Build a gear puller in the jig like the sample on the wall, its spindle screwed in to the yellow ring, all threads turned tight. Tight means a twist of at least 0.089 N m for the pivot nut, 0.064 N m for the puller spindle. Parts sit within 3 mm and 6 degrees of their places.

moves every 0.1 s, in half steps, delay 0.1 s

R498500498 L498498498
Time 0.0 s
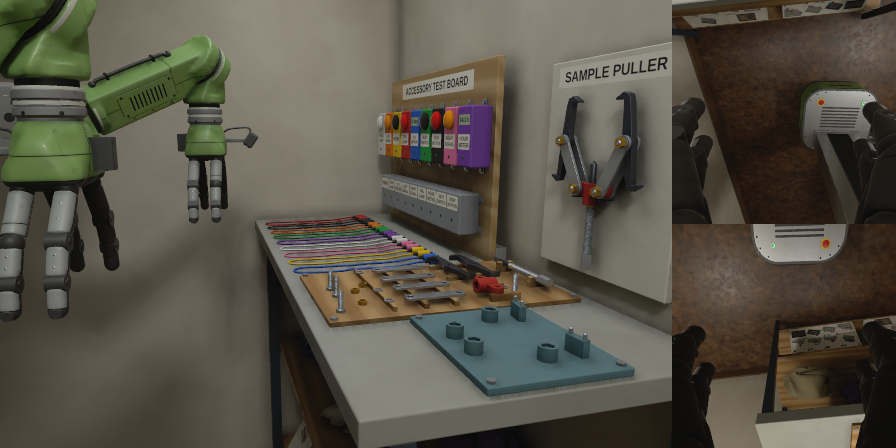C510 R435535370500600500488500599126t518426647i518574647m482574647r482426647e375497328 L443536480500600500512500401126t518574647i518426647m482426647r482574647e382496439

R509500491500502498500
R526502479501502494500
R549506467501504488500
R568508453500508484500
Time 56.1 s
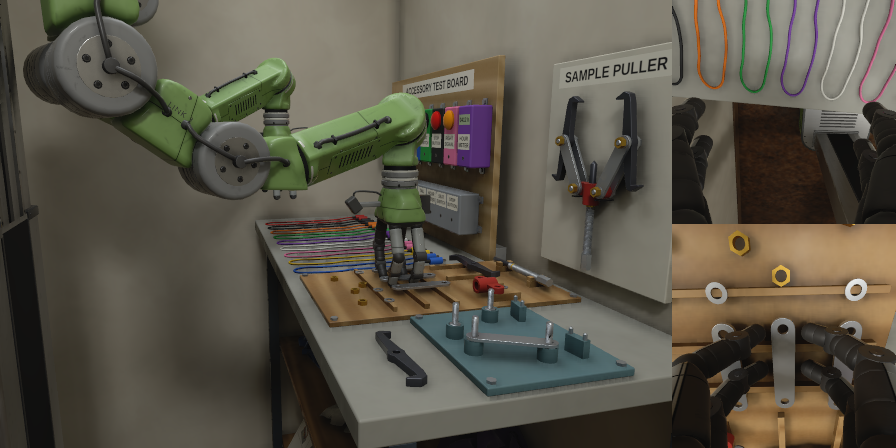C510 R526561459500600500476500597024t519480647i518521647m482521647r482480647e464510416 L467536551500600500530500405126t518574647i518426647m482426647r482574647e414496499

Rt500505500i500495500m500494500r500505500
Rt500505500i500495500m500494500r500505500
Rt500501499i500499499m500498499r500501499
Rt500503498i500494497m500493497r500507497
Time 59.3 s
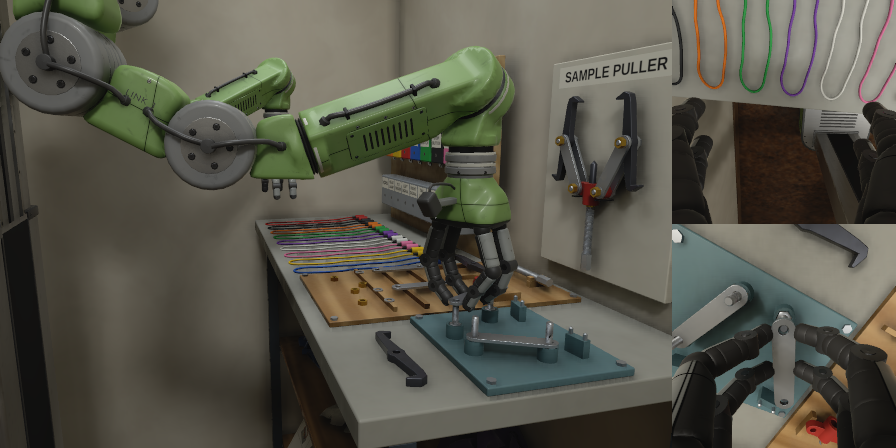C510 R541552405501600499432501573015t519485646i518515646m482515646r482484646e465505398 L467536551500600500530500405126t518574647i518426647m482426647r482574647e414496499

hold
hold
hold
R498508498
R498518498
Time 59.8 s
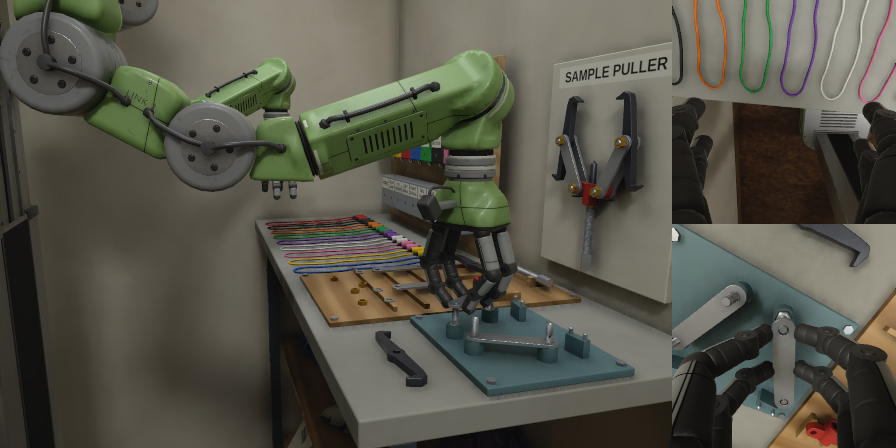C510 R541553405501600499432501573015t519485646i518515646m482515646r482484646e465505398 L467536551500600500530500405126t518574647i518426647m482426647r482574647e414496499

R498522500
R500520500500500498500
R498512500
R498504498
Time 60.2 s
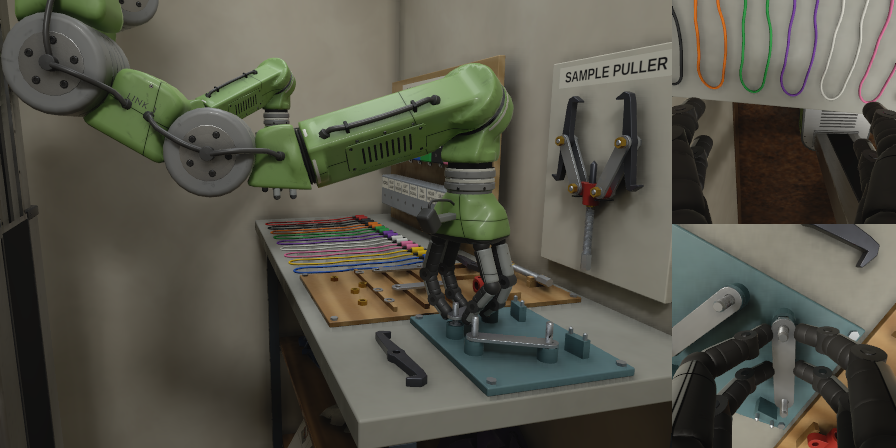C510 R541558405501600499432501573015t519485646i518515646m482515646r482484646e464507398 L467536551500600500530500405126t518574647i518426647m482426647r482574647e414496499

hold
hold
R498500500t500507497i500491497m500490496r500510496
R498502500t500502499i500497499m500497499r500504499
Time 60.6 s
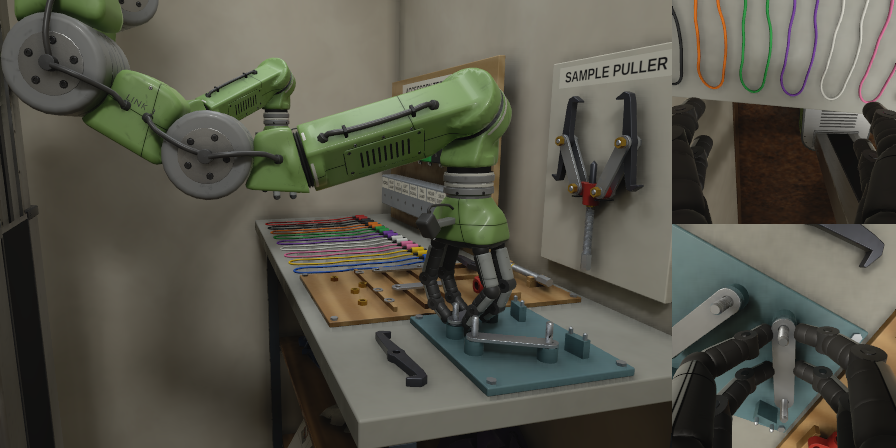C510 R541558405501600499432502573015t519485646i518516646m482515646r482484646e464507398 L467536551500600500530500405126t518574647i518426647m482426647r482574647e414496499

Rt500499500i500501500m500501500r500499500
Rt500499500i500501500m500501500r500499500
Rt500498500i500502500m500501500r500498500
R498492498t500498500i500502500m500502500r500498500
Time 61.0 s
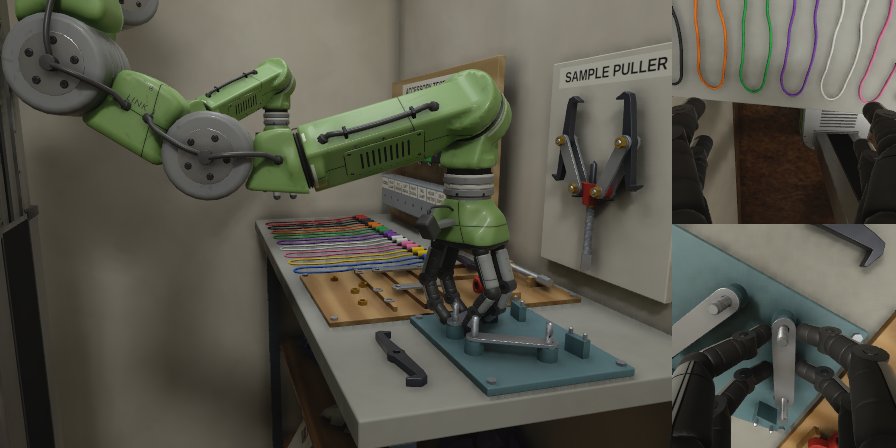C510 R541558405501600499432502573019t519483646i518518646m482517647r482482647e464507398 L467536551500600500530500405126t518574647i518426647m482426647r482574647e414496499

R498472498t500494500i500505500m500506500r500495500
R500450504500496500500t500489500i500511500m500511500r500489500
R511440525504480502500m500510500
R519444550506462503500
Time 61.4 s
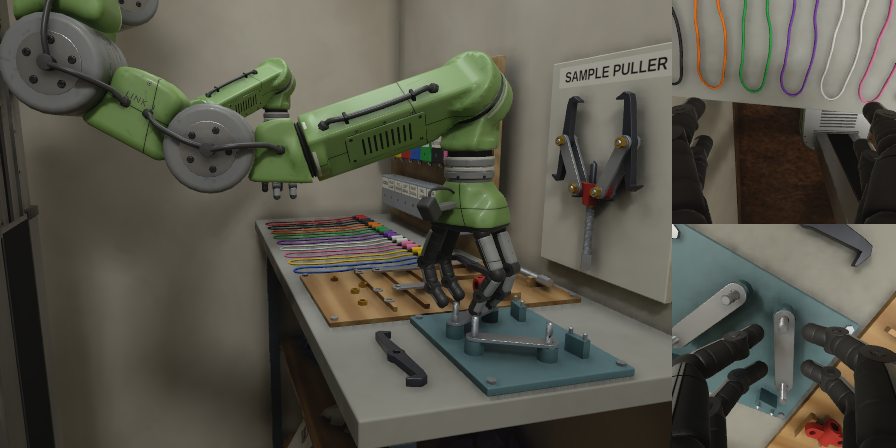C510 R542550407501600500428501569038t519473646i518527646m482526647r482473647e466504399 L467536551500600500530500405126t518574647i518426647m482426647r482574647e414496499

R529466573510446501500
R537490587514434501500t500499500
R539504595516428498500
R540504597516426496500e551474531
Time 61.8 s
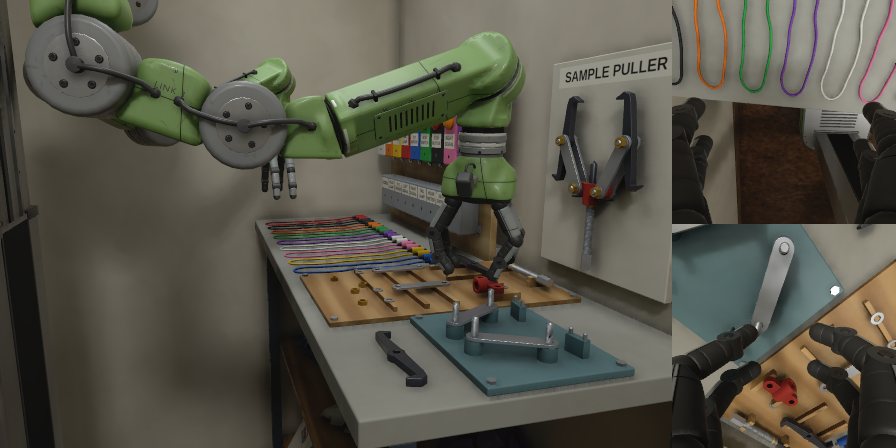C510 R549546424498600508405496532042t519471646i518529646m482529647r482470647e476498404 L467536551500600500530500405126t518574647i518426647m482426647r482574647e414496499

R537506595516426494500e549472531
R535508589517430492500
R527520574515446492500
R519528550511462493500
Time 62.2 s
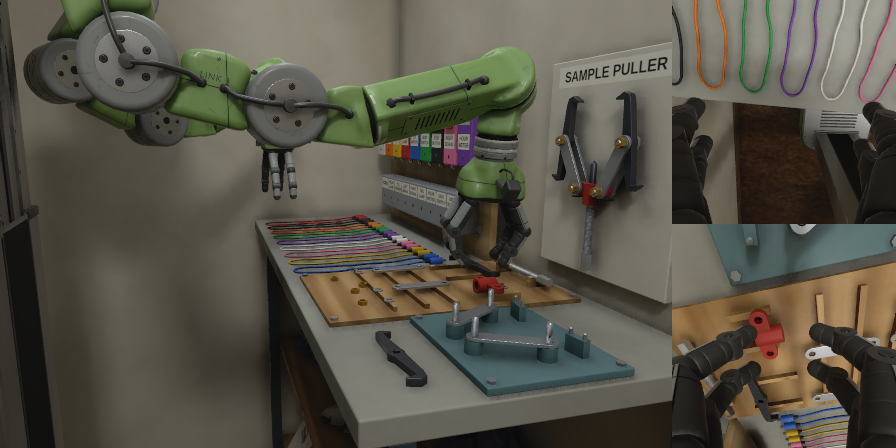C510 R556549443495598517401498485042t519470646i518529646m482529647r482470647e485493410 L467536551500600500530500405126t518574647i518426647m482426647r482574647e414496499

R509524525506480495500
hold
hold
hold
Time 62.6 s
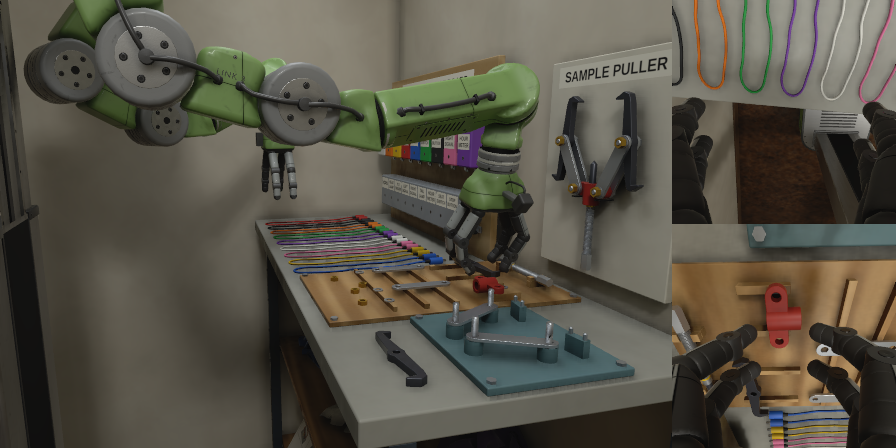C510 R558552446495598519403500476042t519470646i518529646m482529647r482470647e487494411 L467536551500600500530500405126t518574647i518426647m482426647r482574647e414496499

R498512500502498500500
R498526504502496502500
R498532502
R498526500
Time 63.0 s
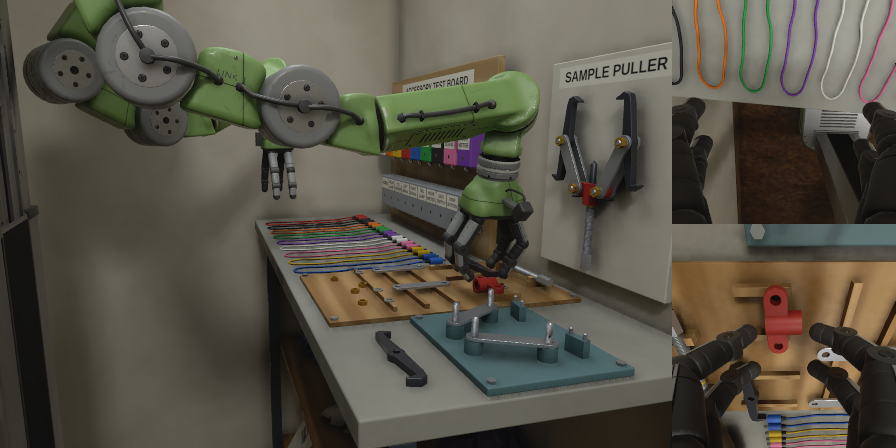C510 R558556447494598520403499474042t519470646i518529646m482529647r482470647e487494412 L467536551500600500530500405126t518574647i518426647m482426647r482574647e414496499

R498518498
R498510498
hold
hold
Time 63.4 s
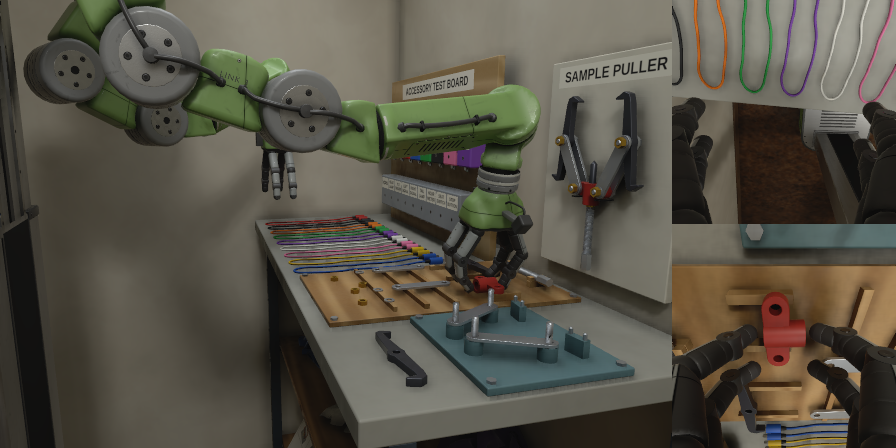C510 R558559447494598520403499474042t519470646i518529646m482529647r482470647e487495412 L467536551500600500530500405126t518574647i518426647m482426647r482574647e414496499

hold
Rt500505500i500495500m500494500r500506500
Rt500511500i500490500m500488500r500511500
Rt500511500i500489500m500488500r500512500
Rt500510500i500489500m500494500r500511500
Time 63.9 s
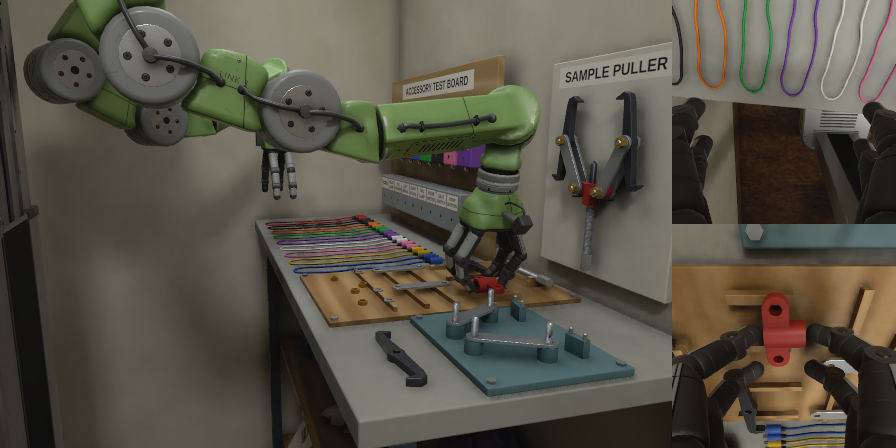C510 R558559447494598520403499474028t519478646i518523646m482522647r482478647e487495412 L467536551500600500530500405126t518574647i518426647m482426647r482574647e414496499

Rt500499500i500501500m500494500r500505500
Rt500503499i500496499m500496499r500503499
Rt500507498i500490497m500491497r500506497
Rt500507498i500490497
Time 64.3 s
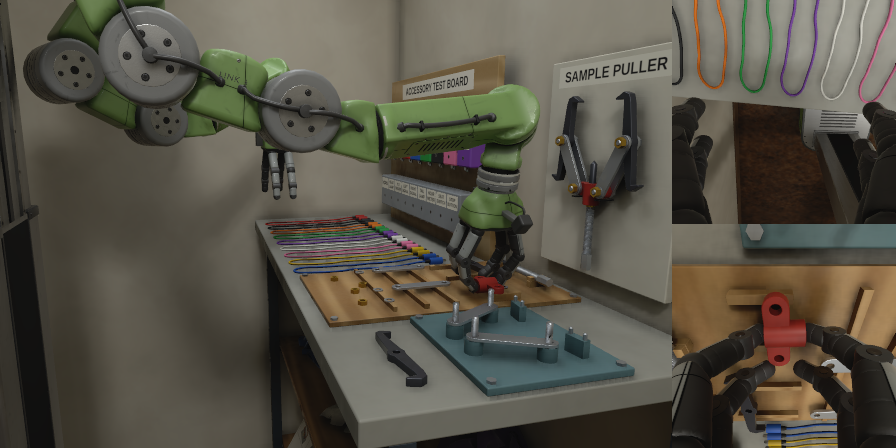C510 R558559447494598520403499474024t519480647i518521647m482514646r482484646e487495412 L467536551500600500530500405126t518574647i518426647m482426647r482574647e414496499

R498486498t500507498i500489497r500506498
R498462498r500504499
R492440483t500507498i500488496m500497499r500505499
R480432458t500507497i500486495m500496498r500506498
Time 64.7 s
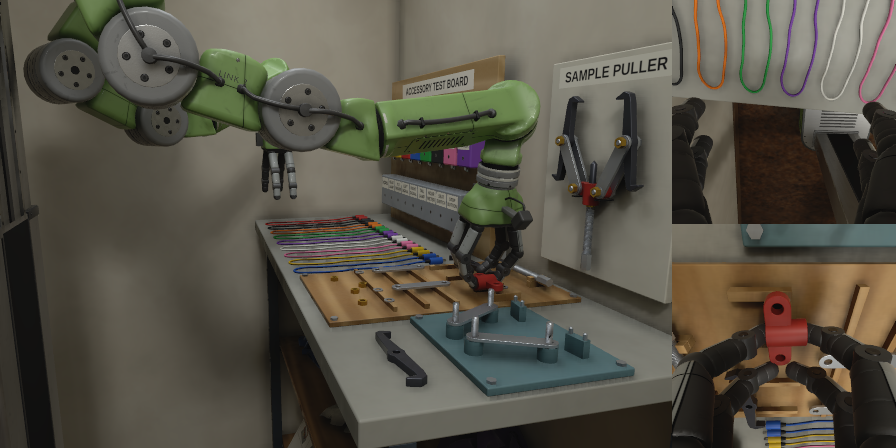C510 R558554446494598520403500474021t519483646i518520647m482508644r482487645e486494411 L467536551500600500530500405126t518574647i518426647m482426647r482574647e414496499

R465448427500502500500t500508497i500485495m500496498r500507498
R454470402t500509497i500483494m500496498r500507497
R447488387t500510496i500481493m500495498r500507497
R446496383t500512496m500494498r500506498
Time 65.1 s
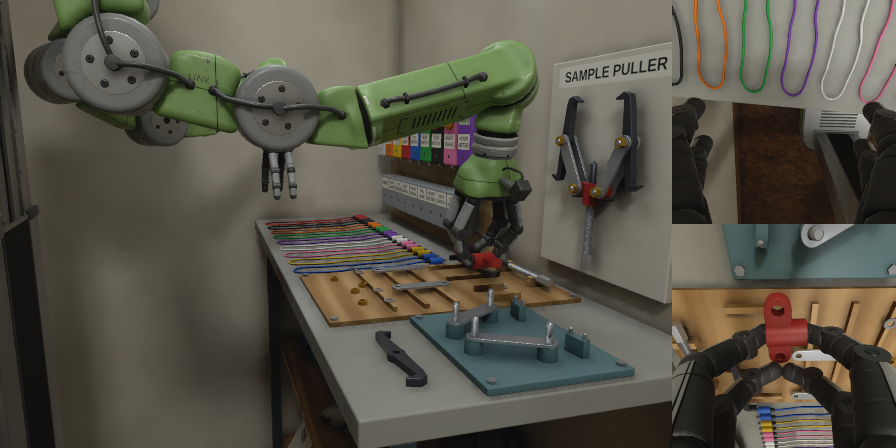C510 R550545431495598520403501475020t519483646i518519647m482505642r482491644e477496402 L467536551500600500530500405126t518574647i518426647m482426647r482574647e414496499

R446498383500502500500
R446498385t500514495i500479492m500493497r500508497
R452506400i500478491m500492496r500513494
R465520425
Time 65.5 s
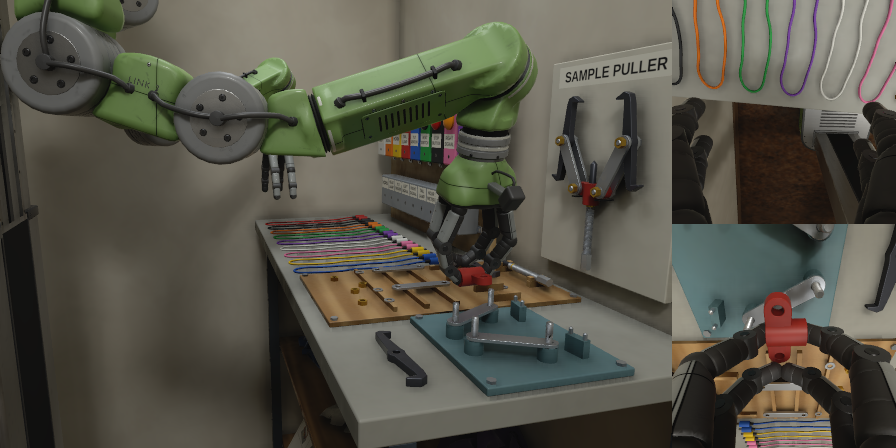C510 R540545407496598521403501476019t519484646i518519647m482504642r482491644e465498394 L467536551500600500530500405126t518574647i518426647m482426647r482574647e414496499

R477524454t499512495i500479492m500493497r500511495
R490514479
Rt499511495i500480492m500495497r500510495
hold
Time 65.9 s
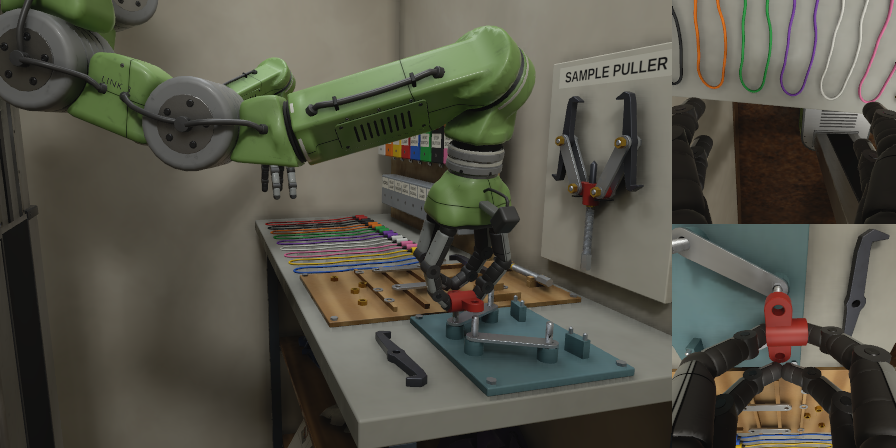C510 R536549399496598520403501476019t519484646i518519647m482504642r482492644e463499393 L467536551500600500530500405126t518574647i518426647m482426647r482574647e414496499

hold
R500498500506500503500t500512496i500479492m500493497r500511495
R500500498513498507500t500513495i500478491m500492496r500512494
R502502498511498507500
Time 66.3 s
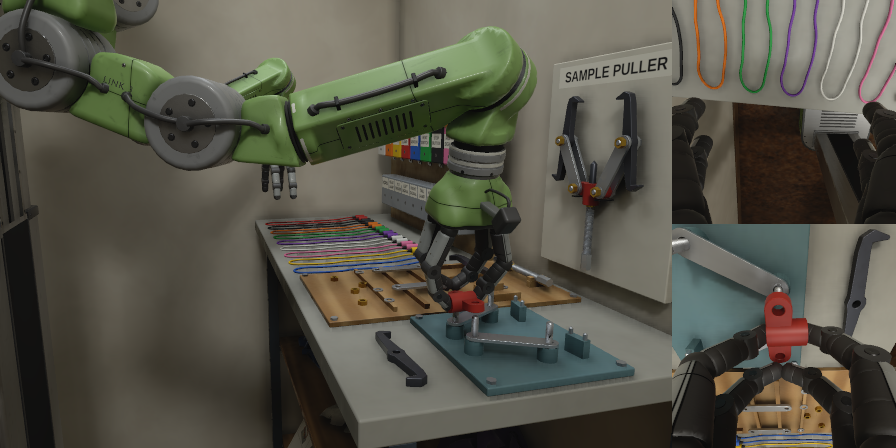C510 R537549399494597523403500476019t519484646i518519647m482504642r482492644e465498392 L467536551500600500530500405126t518574647i518426647m482426647r482574647e414496499

R500506498
R498508500
R498506500
R498502500t499512495m500493497r500511494
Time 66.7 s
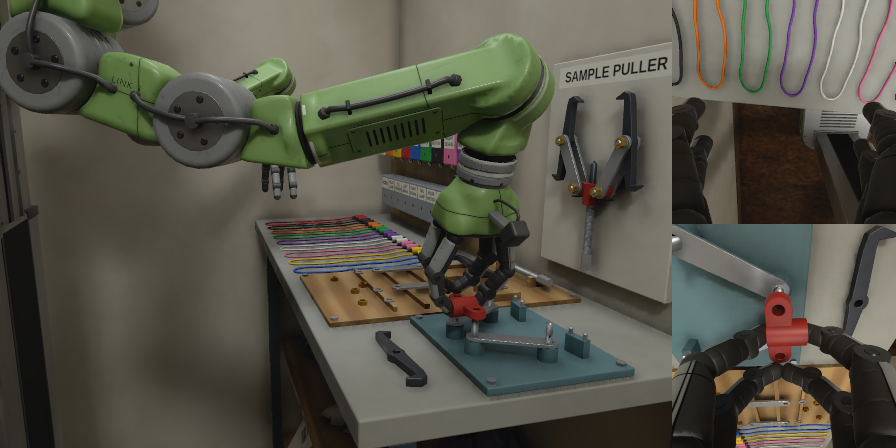C510 R537550399491596526403498475019t519484646i518519647m482504642r482492644e466499392 L467536551500600500530500405126t518574647i518426647m482426647r482574647e414496499

hold
hold
R498506498
R498514498
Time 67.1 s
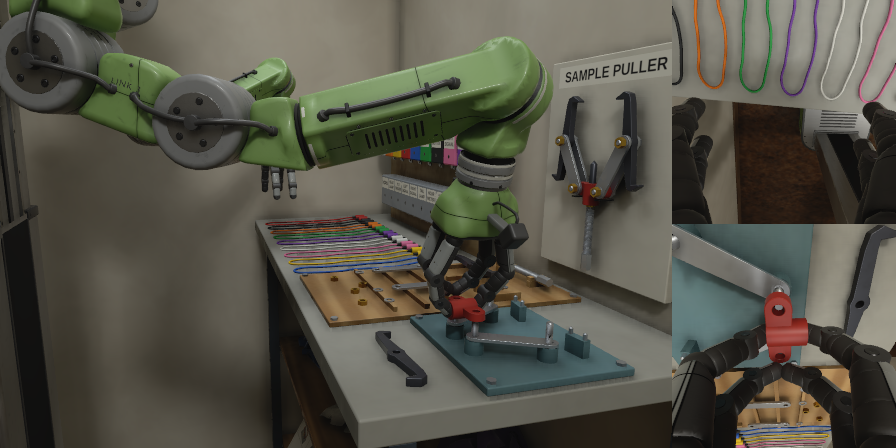C510 R537551399491596526403498475019t519484646i518519647m482504642r482492644e466499392 L467536551500600500530500405126t518574647i518426647m482426647r482574647e414496499

R498518500
R498516500
R498510500
hold
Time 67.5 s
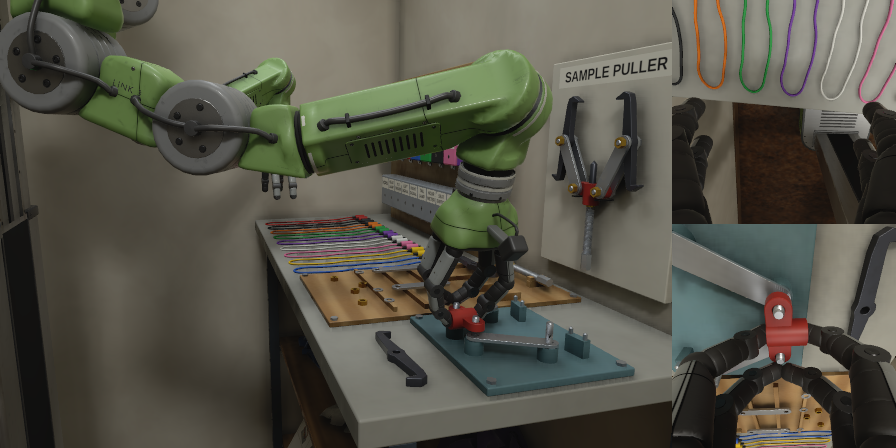C510 R537555399491596526403498475019t519484646i518519647m482504642r482492644e466501392 L467536551500600500530500405126t518574647i518426647m482426647r482574647e414496499

hold
hold
R498498498t500506498i500489496m500496498r500506497
R496500498t500501500i500499500m500499500r500501500
Rt500499500i500501500m500501500r500499500
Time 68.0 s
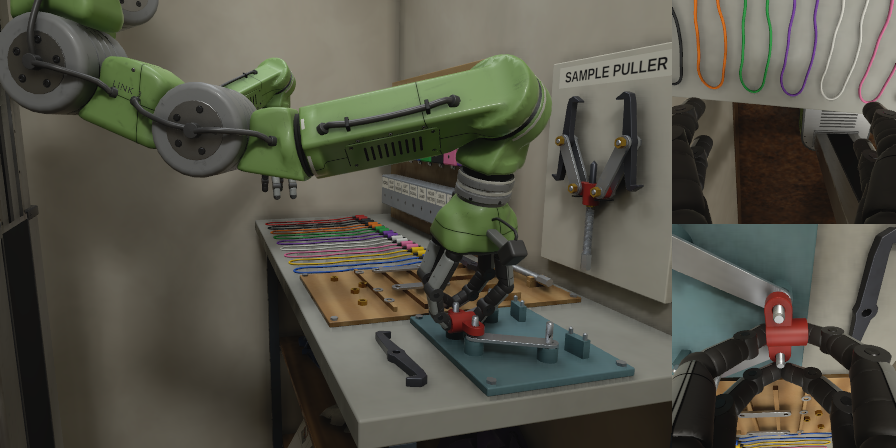C510 R537555399491596526403498475020t519483647i518520647m482504642r482492644e466501392 L467536551500600500530500405126t518574647i518426647m482426647r482574647e414496499

Rt500499500i500502500m500502500r500498500
R496496498t500498500i500502500m500502500r500498500
R496492498t500498499i500502500m500503500r500497500
R496470500t500491499i500508499m500515502r500488501
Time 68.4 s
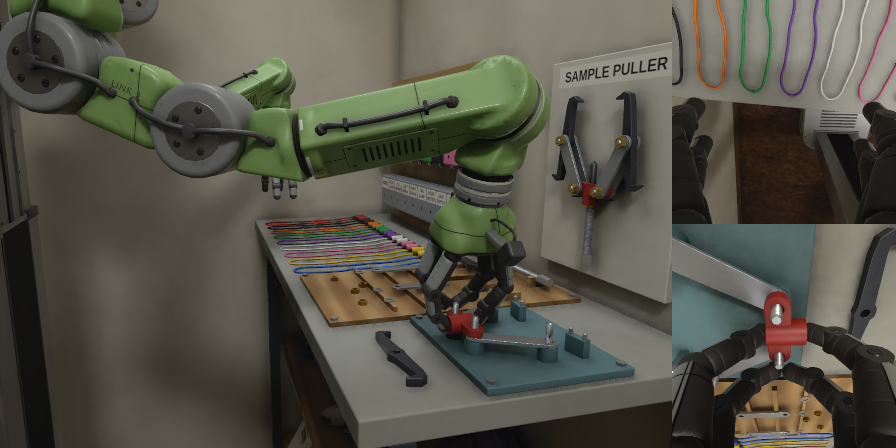C510 R536555399491596526403498475027t519480647i518523647m482506643r482489645e465501392 L467536551500600500530500405126t518574647i518426647m482426647r482574647e414496499

R499448506t499489499i500511499m500518503r500485501
R509440533498500498500t499491500m500516503r500487502
R520452564494500499500t500498500i500502500m500510502
R531476595490500497500i500497500e530486535
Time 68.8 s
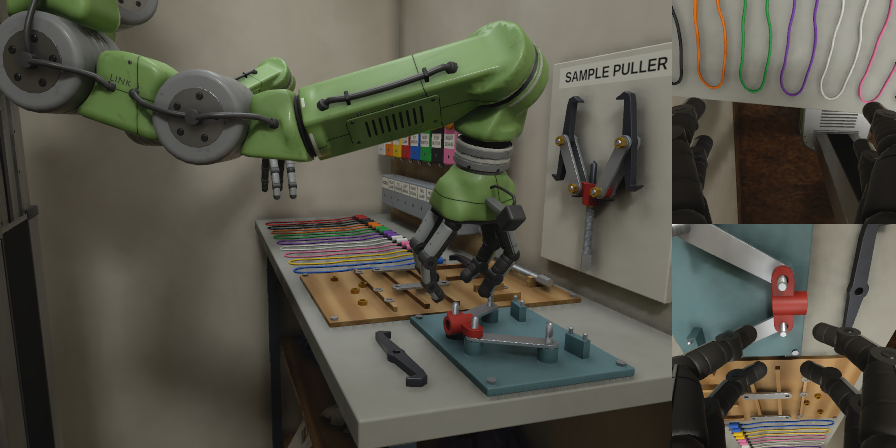C510 R538544405492597524403499475047t518470646i518533646m482525646r482474646e467497394 L467535550500600500530500405126t518574647i518426647m482426647r482574647e414496499

R537500613490502497500t500502500i500496500r500498500
R540512621490502497500i500497500m500502500
R540514621489500495500
R540514621489500495500
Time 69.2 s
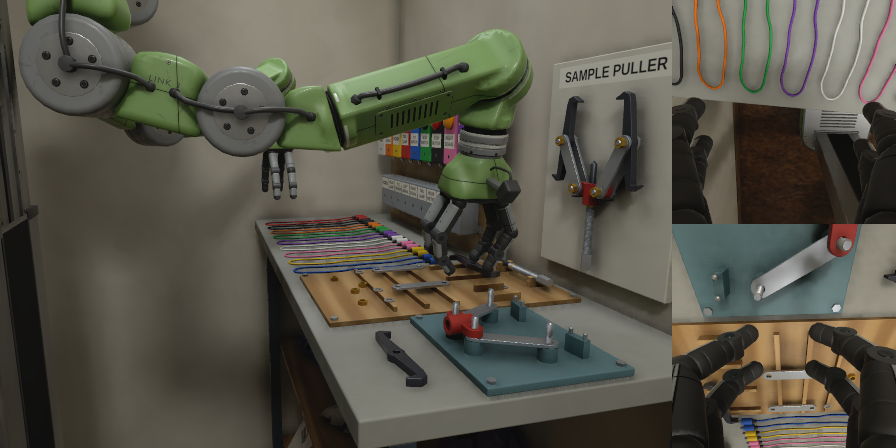C510 R547546429494599516403498476041t518472646i518529646m482528646r482472647e475496404 L467536551500600500530500405126t518574647i518426647m482426647r482574647e414496499

R540516619489502495500
R540514619489502493500
R540514621489500493500
R540514621489500495500
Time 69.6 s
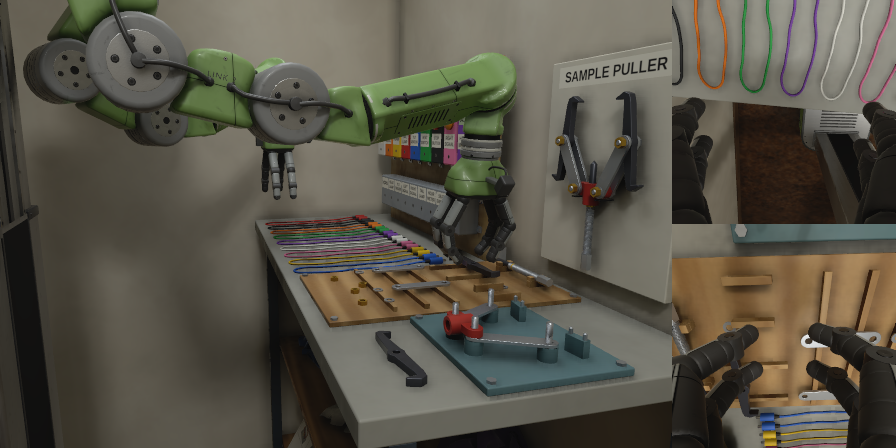C510 R555549453497600507403499476040t518472646i518528646m482528646r482472647e486491418 L467536551500600500530500405126t518574647i518426647m482426647r482574647e414496499

R540516617489502495500
R531518595491502495500
R523518570493500495500
R511512535
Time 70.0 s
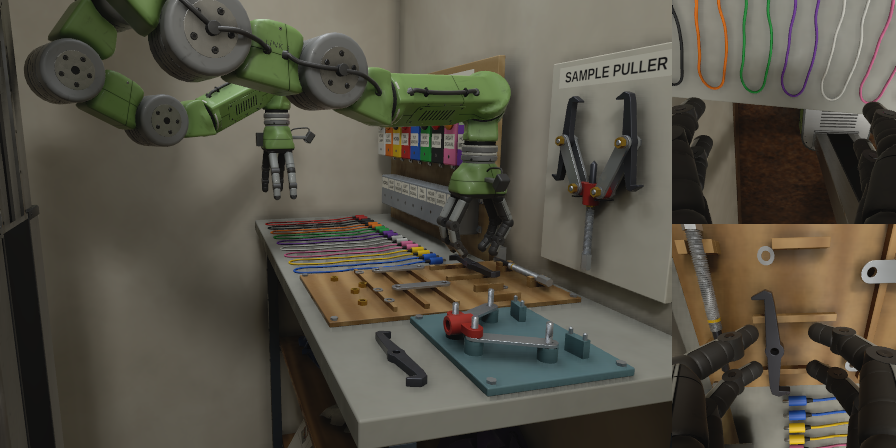C510 R562553474499600499403499477040t518472646i518528646m482528646r482472647e497479434 L467536551500600500530500405126t518574647i518426647m482426647r482574647e414496499

R503502510
hold
hold
hold
